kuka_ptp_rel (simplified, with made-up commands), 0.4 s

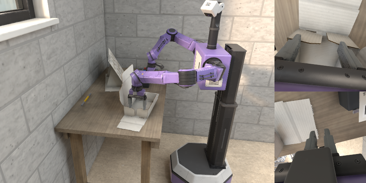R joints 114 39 59 112 -53 -83 102, 451 -136 100, 0 0 -100, -23 -97 0, 20. L joints 103 51 66 92 -54 -92 -39, 538 272 84, -1 1 -100, 97 -26 -2, 87. Torso joints 718. Base. Camera 456 1559 801, 6 -90 -43, -100 -7 0

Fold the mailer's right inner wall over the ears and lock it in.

R: PTP_REL {A1 -1.83, A2 -1.00, A3 -1.03, A4 -0.42, A5 -2.32, A6 1.80, A7 0.14}
R: GRIP(0.4)
L: GRIP(87.5)
